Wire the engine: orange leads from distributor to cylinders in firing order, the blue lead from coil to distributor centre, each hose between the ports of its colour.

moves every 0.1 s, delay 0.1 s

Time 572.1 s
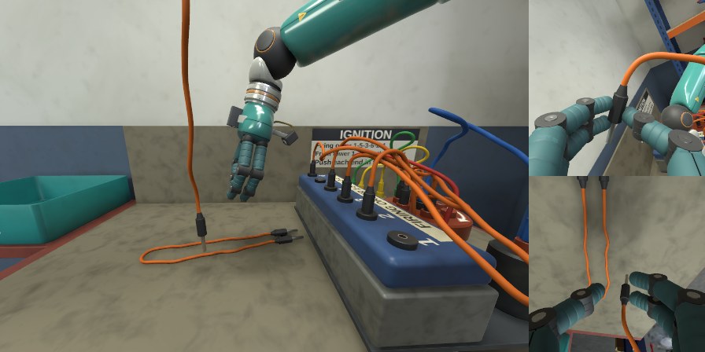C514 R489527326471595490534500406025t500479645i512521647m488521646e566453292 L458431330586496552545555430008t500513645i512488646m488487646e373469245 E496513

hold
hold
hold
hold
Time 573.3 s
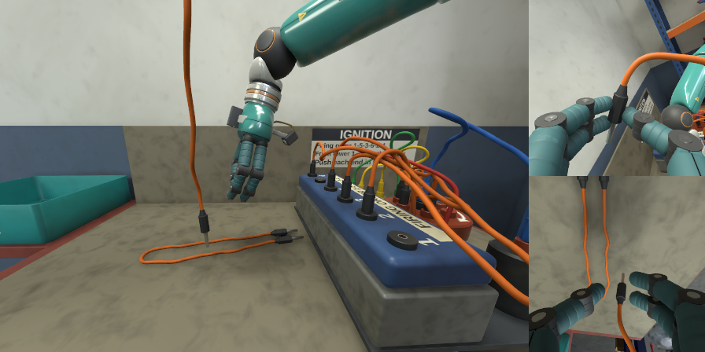C514 R489527326471595490534500406025t500479645i512521647m488521646e566453292 L458431330586496552545556430008t500513645i512488646m488487646e373469245 E496513

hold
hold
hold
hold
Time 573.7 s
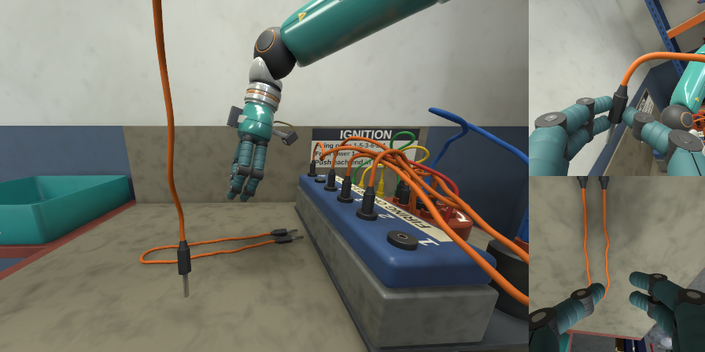C514 R489527326471595490534500406025t500479645i512521647m488521646e566453292 L458431330586496552545556430008t500513645i512488646m488487646e373469245 E496513

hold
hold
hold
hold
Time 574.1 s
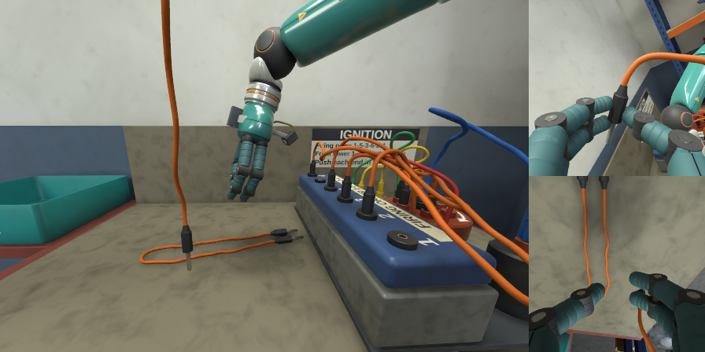C514 R489527326471595490534500406025t500479645i512521647m488521646e566453292 L458431330586496552545556430008t500513645i512488646m488487646e373469245 E496513

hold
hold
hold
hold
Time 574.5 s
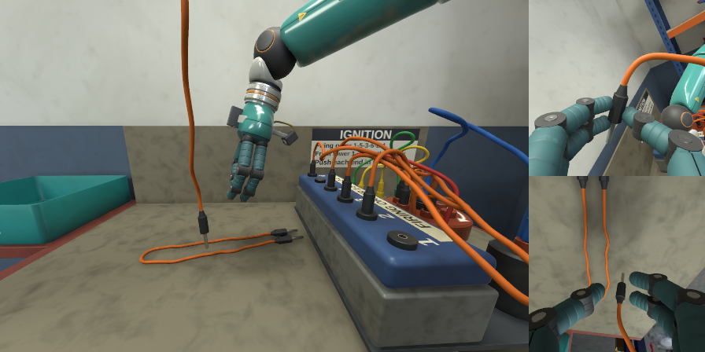C514 R489527326471595490534500406025t500479645i512521647m488521646e566453292 L458431330586496552545555430008t500513645i512488646m488487646e373469245 E496513

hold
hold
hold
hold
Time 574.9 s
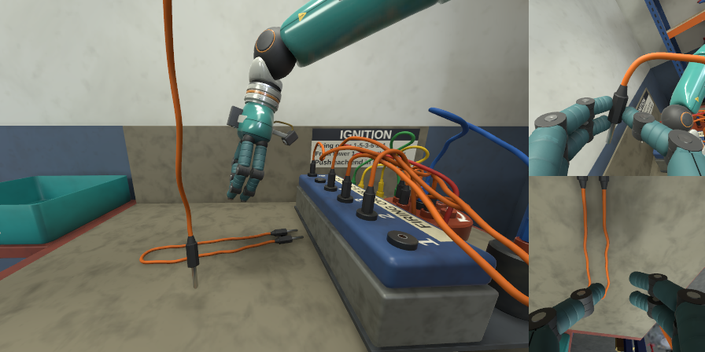C514 R489527326471595490534500406025t500479645i512521647m488521646e566453292 L458431330586496552545555430008t500513645i512488646m488487646e373469245 E496513

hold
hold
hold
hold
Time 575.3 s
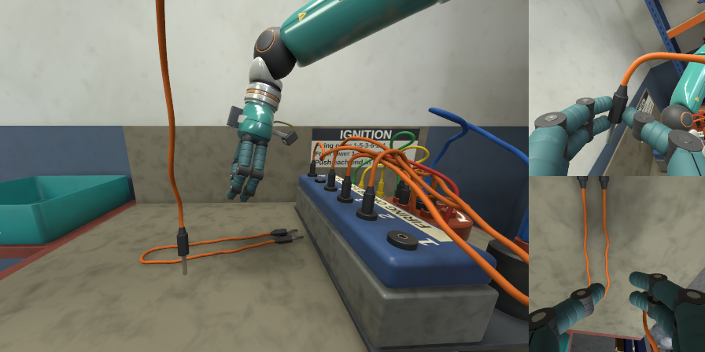C514 R489527326471595490534500406025t500479645i512521647m488521646e566453292 L458431330586496552545556430008t500513645i512488646m488487646e373469245 E496513

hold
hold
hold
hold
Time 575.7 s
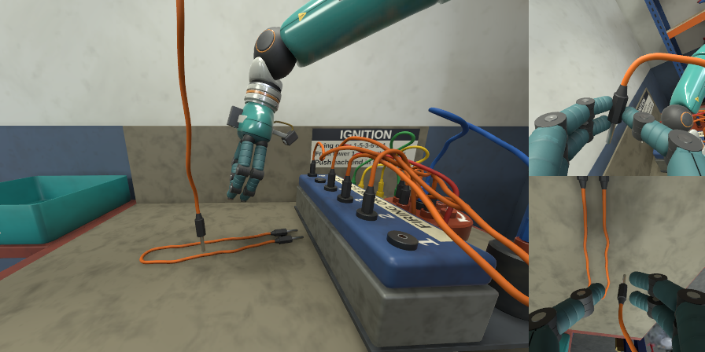C514 R489527326471595490534500406025t500479645i512521647m488521646e566453292 L458431330586496552545555430008t500513645i512488646m488487646e373469245 E496513

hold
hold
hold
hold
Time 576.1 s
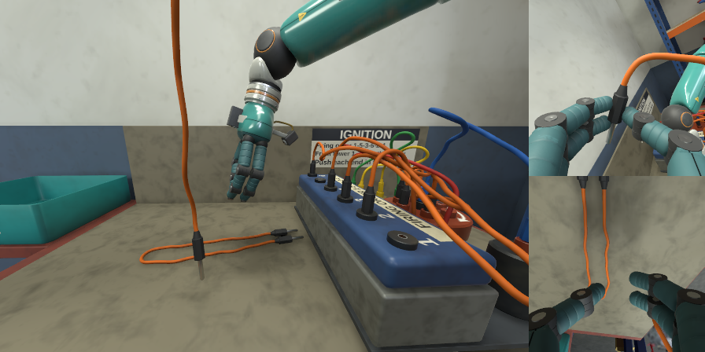C514 R489527326471595490534500406025t500479645i512521647m488521646e566453292 L458431330586496552545555430008t500513645i512488646m488487646e373469245 E496513

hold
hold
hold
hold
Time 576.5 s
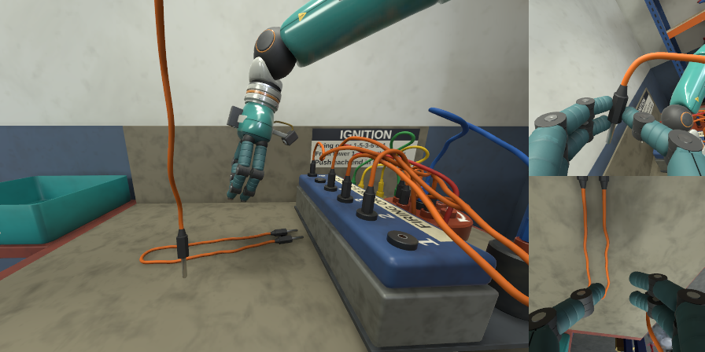C514 R489527326471595490534500406025t500479645i512521647m488521646e566453292 L458431330586496552545556430008t500513645i512488646m488487646e373469245 E496513

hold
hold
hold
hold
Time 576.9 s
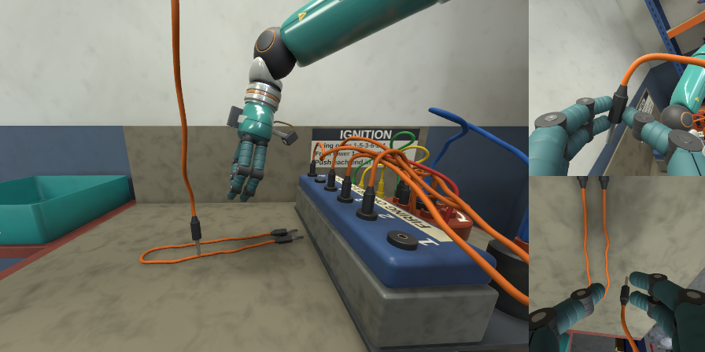C514 R489527326471595490534500406025t500479645i512521647m488521646e566453292 L458431330586496552545555430008t500513645i512488646m488487646e373469245 E496513

Lm500512495
hold
hold
hold
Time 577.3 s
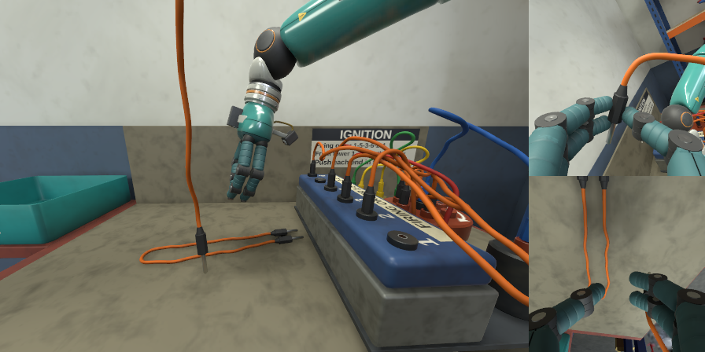C514 R489527326471595490534500406025t500479645i512521647m488521646e566453292 L458431330586496552545555430008t500513645i512488646m488487646e373469245 E496513

hold
hold
hold
hold
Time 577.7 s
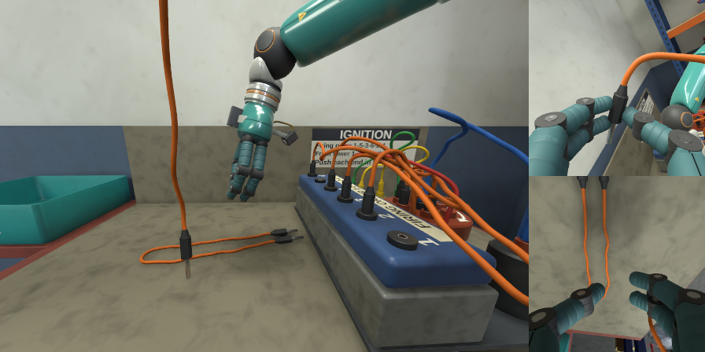C514 R489527326471595490534500406025t500479645i512521647m488521646e566453292 L458431330586496552545556430008t500513645i512488646m488487646e373469245 E496513

hold
hold
hold
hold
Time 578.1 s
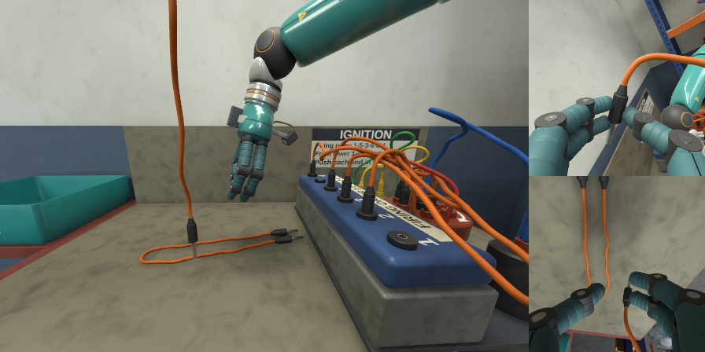C514 R489527326471595490534500406025t500479645i512521647m488521646e566453292 L458431330586496552545556430008t500513645i512488646m488487646e373469245 E496513

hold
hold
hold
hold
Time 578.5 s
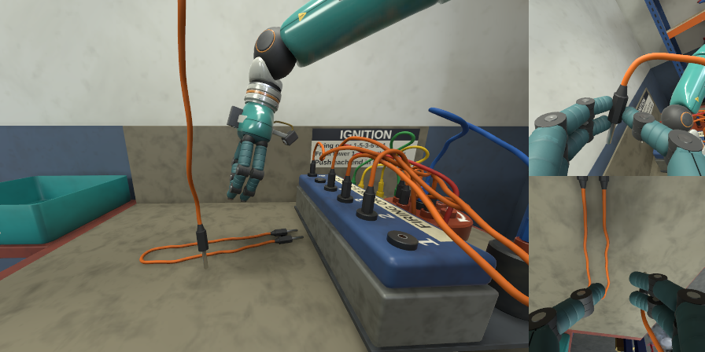C514 R489527326471595490534500406025t500479645i512521647m488521646e566453292 L458431330586496552545555430008t500513645i512488646m488487646e373469245 E496513

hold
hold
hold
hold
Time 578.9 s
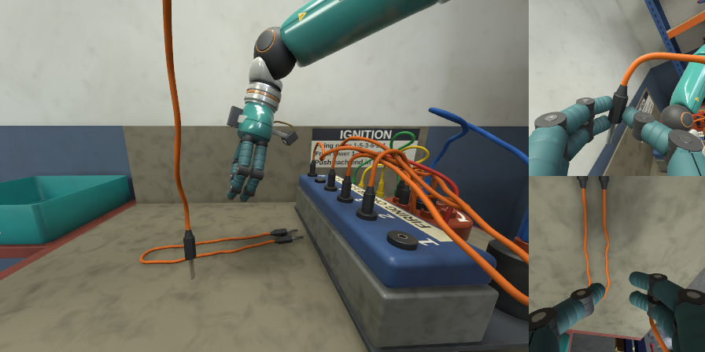C514 R489527326471595490534500406025t500479645i512521647m488521646e566453292 L458431330586496552545556430008t500513645i512488646m488487646e373469245 E496513

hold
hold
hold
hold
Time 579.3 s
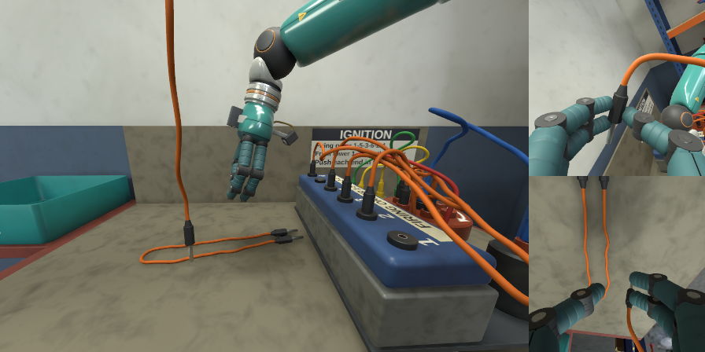C514 R489527326471595490534500406025t500479645i512521647m488521646e566453292 L458431330586496552545556430008t500513645i512488646m488487646e373469245 E496513

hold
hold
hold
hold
